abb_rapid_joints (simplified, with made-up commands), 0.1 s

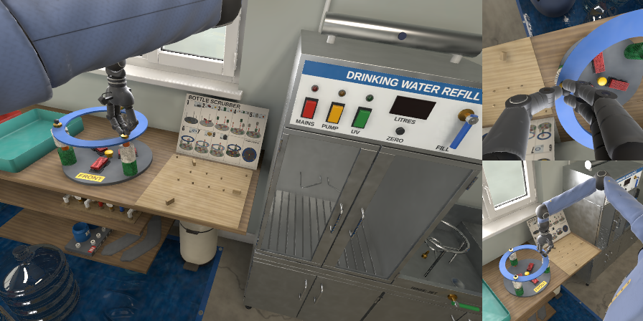R joints 103 38 -115 104 -72 6 93, 751 -213 233, -1 0 -100, 47 88 -1, 0, tips 0 -12 176, 15 9 177, -15 13 178. Torso joints 827. Base. Camera -155 -596 760, 82 -8 -57, -1 -99 11
MoveAbsJ [102.9,37.7,-114.6,104.3,-71.9,6.0,93.1], v10, fine, tool0;
g_MoveTo 0.2;
Set_thumb [0.0,-11.7,175.8];
Set_index [15.2,8.7,176.9];
Set_middle [-15.2,13.3,177.7];
Set_torso [826.8];
Set_base [0.0,0.0,0.0];

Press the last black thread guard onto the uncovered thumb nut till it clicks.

g_MoveTo 0.0;
Set_thumb [0.0,-5.5,173.1];
Set_index [15.2,4.9,175.1];
Set_middle [-15.2,6.3,174.7];
Set_base [0.0,-0.1,0.0];
